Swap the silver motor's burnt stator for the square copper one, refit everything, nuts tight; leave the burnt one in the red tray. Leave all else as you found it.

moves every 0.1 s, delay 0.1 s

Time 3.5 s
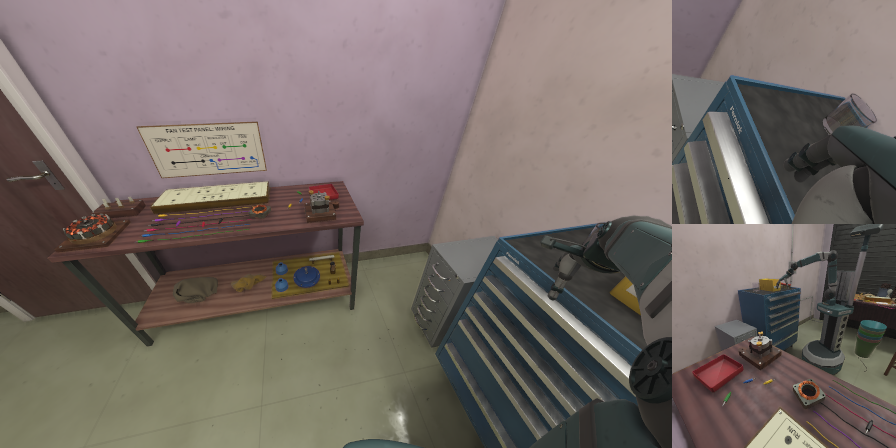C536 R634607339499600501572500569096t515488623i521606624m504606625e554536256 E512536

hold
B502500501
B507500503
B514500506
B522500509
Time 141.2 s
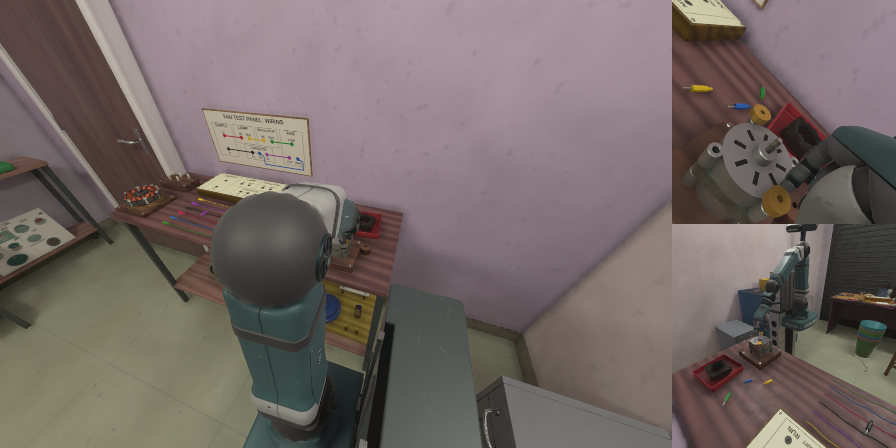C539 R510632389500600500527500596020t516524624i515574626m506543574e485534287 E428539

R508501517i500494499
R500501520500499500500i499499500
R491500515500497500500
R484499508501496500500i500501500
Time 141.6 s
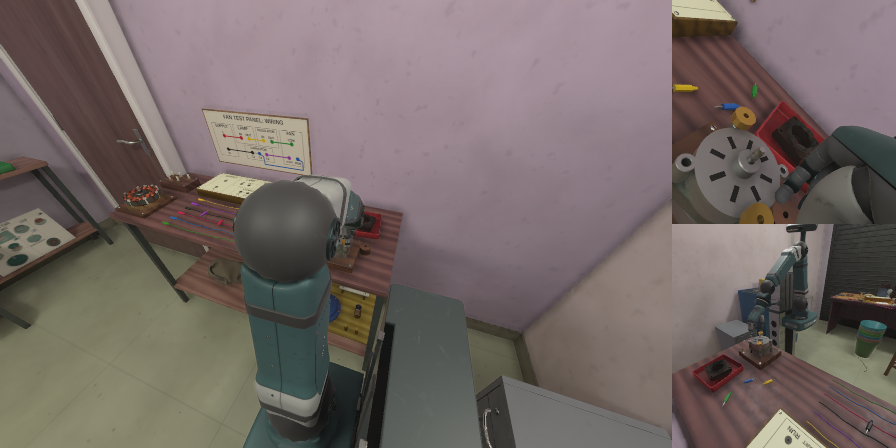C539 R510632396500600499525501597026t509516624i515570625m506543574e487535294 E428539

R481500499501496500500i500501500
R484500491501497500500t507511500
R492500484t505510499
R500500479500501500500t501503500
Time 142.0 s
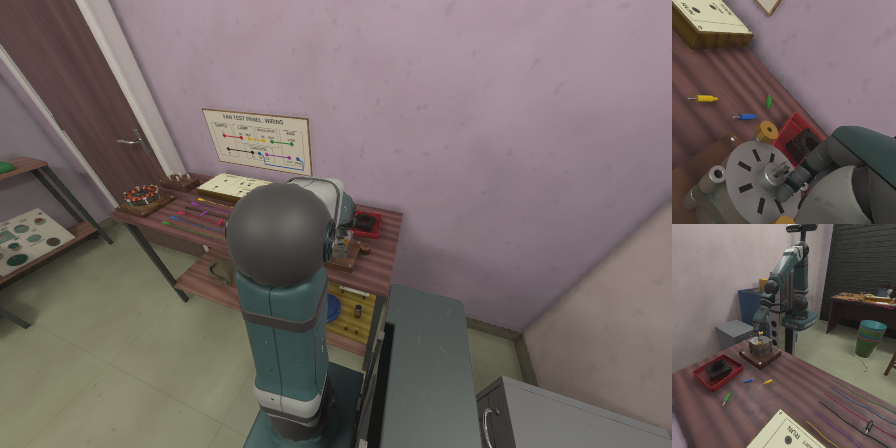C539 R505632392500600500522500598018t516524624i515570625m506543574e485535289 E428539

R509500484500503500500t499499500
R517500492499505500500i500498500
R519501501499505500500i500492499
R516500510500503500500i500490499
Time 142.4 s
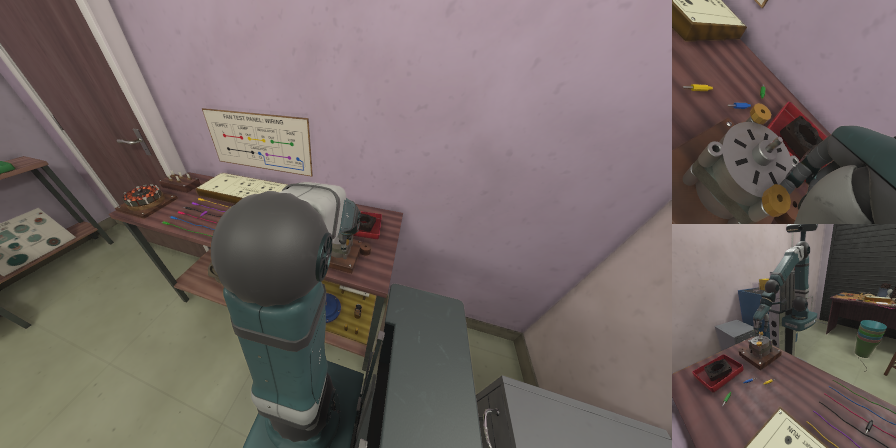C539 R510632389500600500527500596020t515524624i515574626m506543574e485534287 E428539

R508500518
R500500520500499500500i500499500
R491500515500497500500i500501500
R484500508500495500500
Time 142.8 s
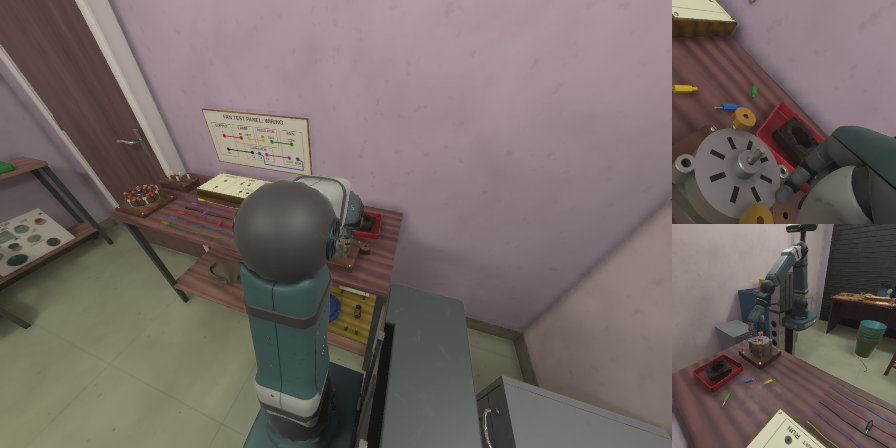C539 R510632396500600500526500597024t510517624i515570625m506543574e487535294 E428539

R482500499500496500500t506507500
R484500491501497500500t508512499
R491500487t506511499
R498500486500500500500t501503500
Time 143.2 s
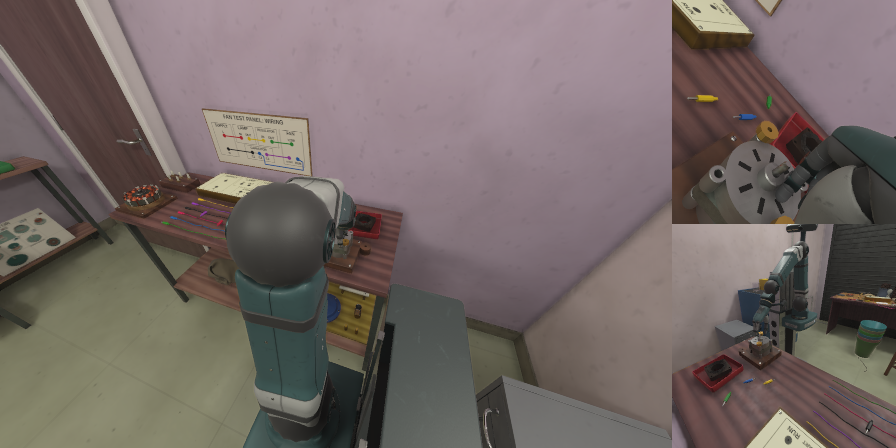C539 R505632393500600500521500598017t517525624i515570625m506543574e486535290 E428539

R503500488500502500500t499499500
R506500490500503500500t498497500
R508500492
R511500495499503500500
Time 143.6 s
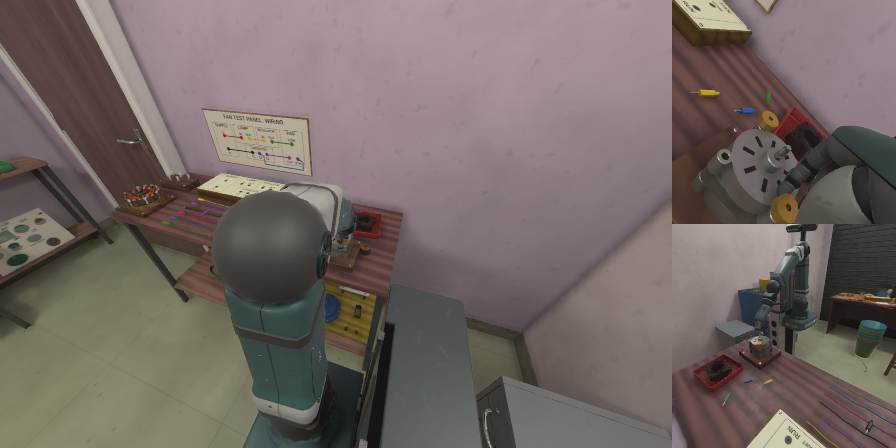C539 R507632389500600501524499597022t516524624i515577626m506543574e485534286 E428539

R513501498499503500500i500491499
R513501501500503500500i500489499
R511500505i500489499
R508500509500501500500
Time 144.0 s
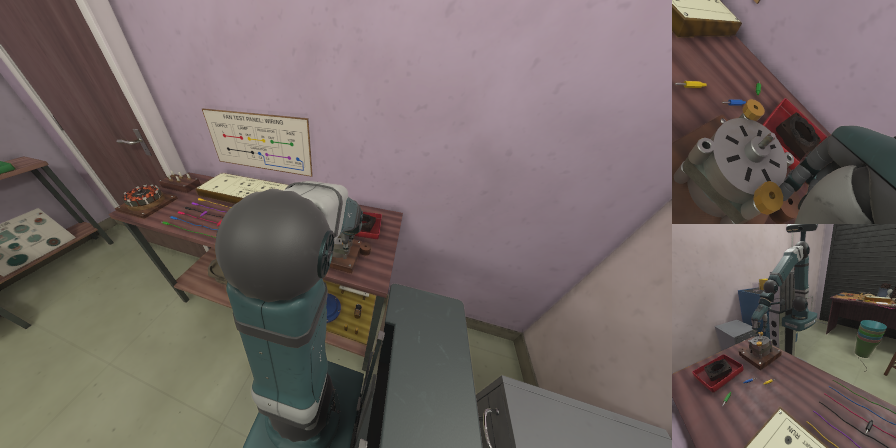C539 R512633390500600500528500596017t515523624i515567625m506543574e486535288 E428539

R505500511i500501500
R501500512
R497500511500499500500
R494500510500498500500i500502500
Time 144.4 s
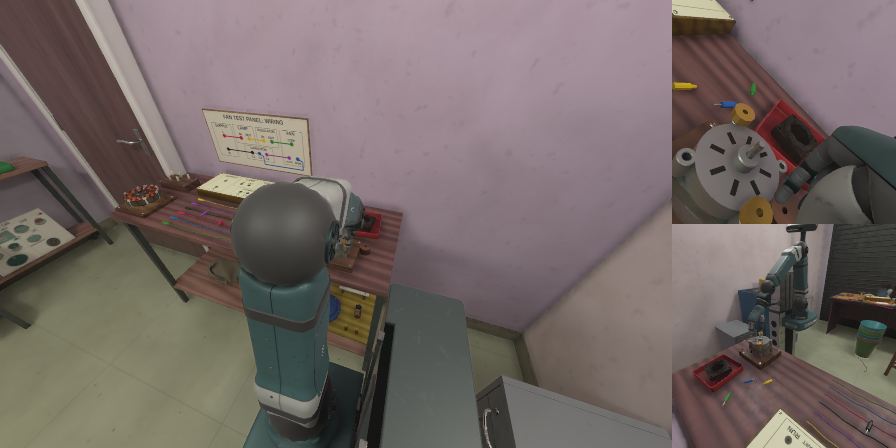C539 R512633394500600500527500596020t514521624i515569625m506543574e487535292 E428539

R491500508500497500500
R489500506500497500500t504505500
R488500502501498500500t508508500
R488500498501498500500t512511500
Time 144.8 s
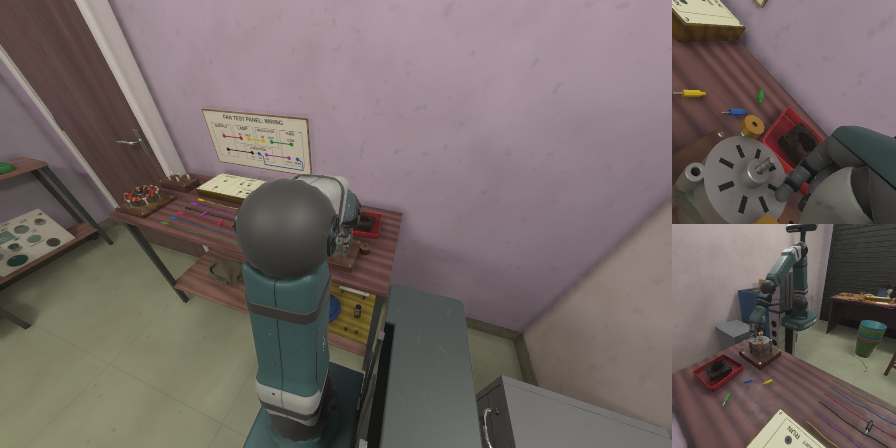C539 R508633396500600500523500597027t507515624i515570625m506543574e486535294 E428539

R489500495t513513500
R492500492500499500500t511513499
R496500488t503506499
R499499487t498498500
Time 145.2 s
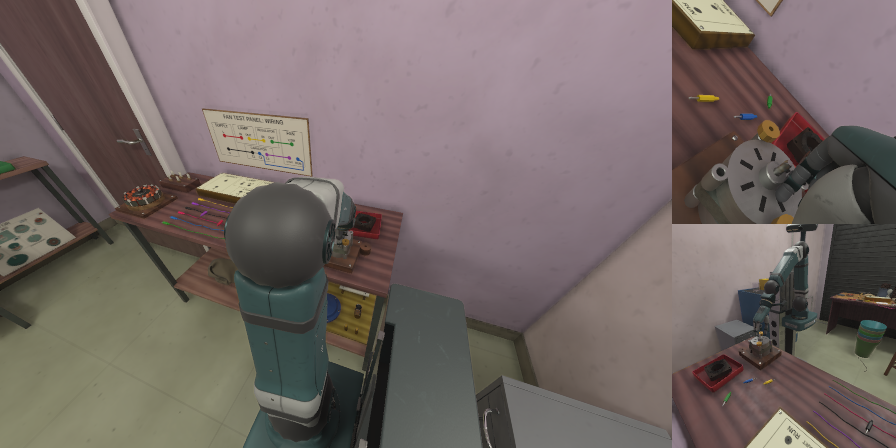C539 R505633392500600500521500598014t520528624i515571625m506543574e486535289 E428539

R502500489500502500500t496495500
R506500491
R509500493500503500500t498498500
R512500494500503500500i499496500
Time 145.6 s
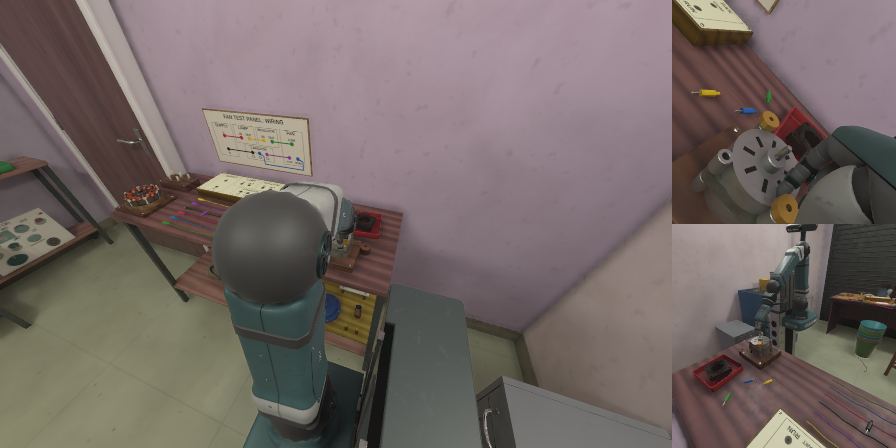C539 R506632389500600501524499597021t516524624i517576626m506543574e485534286 E428539

R514501497499503500500i498493500
R515501501499503500500i498490499
R512500505500503500500i499489499
R509500509i500493499
